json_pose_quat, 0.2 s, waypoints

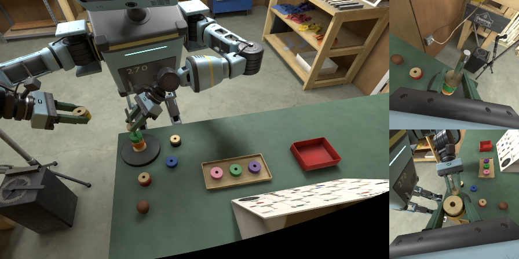R 443 -259 275, -14 78 -61, 99 17 0, 44. L 422 -135 161, 13 -78 -61, -99 -16 0, 38. Camera 992 -92 709, -63 21 -75, 36 93 -3
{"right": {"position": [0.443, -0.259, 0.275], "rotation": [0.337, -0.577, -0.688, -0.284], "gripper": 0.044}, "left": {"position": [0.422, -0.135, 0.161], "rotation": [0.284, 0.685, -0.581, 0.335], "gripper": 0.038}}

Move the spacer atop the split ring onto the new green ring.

{"right": {"position": [0.444, -0.258, 0.275], "rotation": [0.340, -0.576, -0.687, -0.284], "gripper": 0.028}, "left": {"position": [0.423, -0.134, 0.257], "rotation": [0.282, 0.685, -0.580, 0.339], "gripper": 0.028}}
